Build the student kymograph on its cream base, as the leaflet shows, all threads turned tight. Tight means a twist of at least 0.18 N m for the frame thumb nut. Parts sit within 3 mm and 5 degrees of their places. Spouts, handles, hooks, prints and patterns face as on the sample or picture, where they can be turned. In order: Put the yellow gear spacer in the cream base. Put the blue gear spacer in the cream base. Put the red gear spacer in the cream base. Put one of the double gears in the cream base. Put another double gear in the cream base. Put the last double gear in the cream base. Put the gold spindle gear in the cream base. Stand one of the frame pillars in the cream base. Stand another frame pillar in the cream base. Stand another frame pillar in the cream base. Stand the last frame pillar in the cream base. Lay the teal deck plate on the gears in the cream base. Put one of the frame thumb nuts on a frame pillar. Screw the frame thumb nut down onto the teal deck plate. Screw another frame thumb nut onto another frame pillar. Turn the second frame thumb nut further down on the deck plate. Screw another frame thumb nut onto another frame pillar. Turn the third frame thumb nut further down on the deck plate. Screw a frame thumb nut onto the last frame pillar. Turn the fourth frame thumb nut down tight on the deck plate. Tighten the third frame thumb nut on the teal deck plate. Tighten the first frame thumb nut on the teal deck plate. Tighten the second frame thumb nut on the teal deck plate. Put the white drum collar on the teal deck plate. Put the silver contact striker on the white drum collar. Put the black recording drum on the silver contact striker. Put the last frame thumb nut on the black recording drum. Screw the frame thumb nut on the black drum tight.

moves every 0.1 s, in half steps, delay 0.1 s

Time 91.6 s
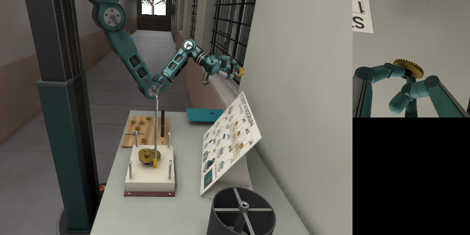C526 R574559503597522504505458591021t500478644i481489599m488507652e474582494

B500500430
B500500427
B500500424
B500500424
B500500426
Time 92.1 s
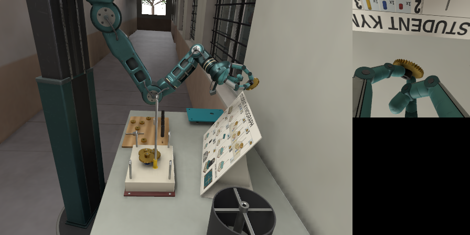C526 R576559463595522481527458587021t500478644i481489599m488507652e476582481

B500500431
B500500438
B500500447
B500500458
B500500470
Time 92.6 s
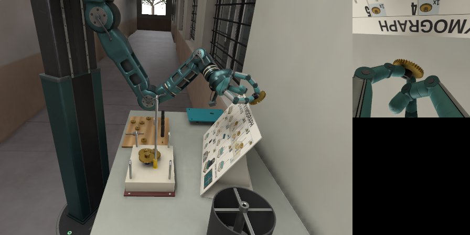C526 R568559424588522458548458577021t500478644i481489599m488507652e476582464

B500500483
R500500504 B498500494
B490500500
R499498503 B477500502
B463500501
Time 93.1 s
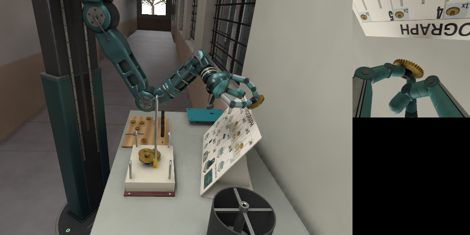C526 R563560421586523455550458576021t500478644i481489599m488507652e471582465

B451500501
B443500501
R495496503499500498500 B439500501
B439500501
B442500500
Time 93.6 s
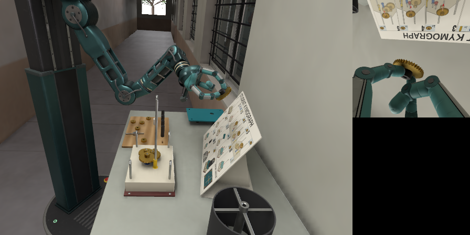C526 R539559435587522455550458576021t500478644i481489599m488507652e451582476

R502500499 B448500500
B457500500
B469500500
B483500500
hold
